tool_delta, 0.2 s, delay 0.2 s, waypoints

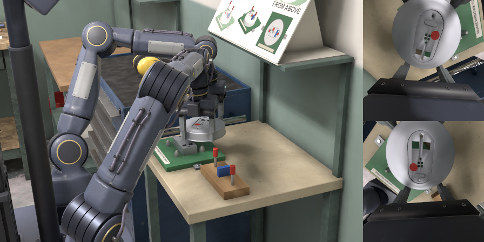R 22 610 1372, 1 100 -1, 97 -1 -26, 71. L 56 610 1499, 0 100 1, -97 0 25, 71. Base. Camera 684, -2 38 93, 100 4 0

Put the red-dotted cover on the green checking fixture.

R493444505501500554499 L528497505500501555499 B500500500
